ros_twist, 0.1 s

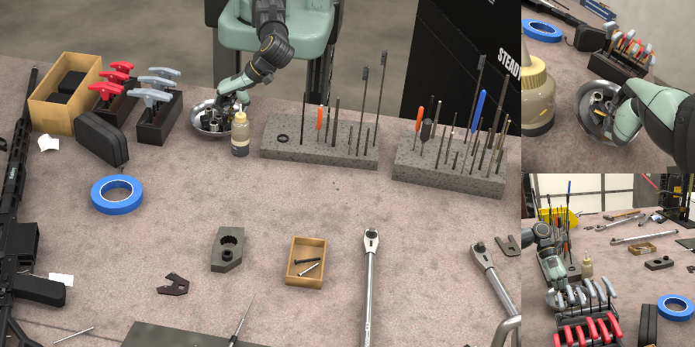R 573 39 36, 14 -2 -99, 9 -100 3, 0, tips 18 37 106, 19 53 108, 7 44 63, -10 42 56. Camera 2250 497 1297, -75 -16 -64, -23 97 3

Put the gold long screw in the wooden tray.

twist: {linear: {x: 0.001, y: 0.000, z: 0.074}, angular: {x: 0.00, y: 0.00, z: 0.00}}
gripper: {position: 0.000}
thumb: {thumb_x: 0.000, thumb_y: -0.020, thumb_z: 0.010}
index: {index_x: -0.010, index_y: 0.010, index_z: 0.010}
middle: {middle_x: 0.000, middle_y: 0.000, middle_z: 0.016}
ring: {ring_x: 0.000, ring_y: 0.010, ring_z: 0.001}
